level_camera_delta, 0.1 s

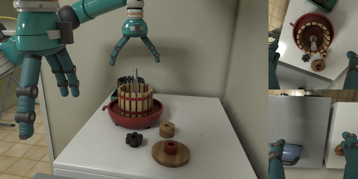R -137 143 317, 0 100 0, 11 0 99, 126, tips 0 -75 146, 12 74 147, -12 74 147. L 3 161 738, 1 100 0, 98 -1 22, 126, tips 0 85 139, 12 -84 141, -12 -84 141. Base. Camera 394, 0 34 94, 100 0 0

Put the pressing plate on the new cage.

R500500500 L507510485t500488506i500513506m500513506
